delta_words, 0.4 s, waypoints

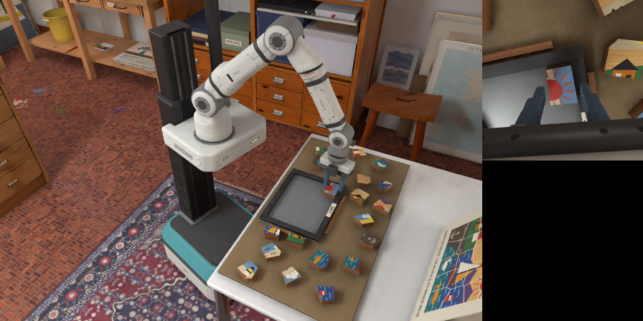R 294 1015 1041, 0 100 1, 81 0 -59, 47. Base. Camera 1078, -3 65 76, 100 4 0

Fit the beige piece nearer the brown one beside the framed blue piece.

R right 49 up 21 near 24 ccw 1 open 18
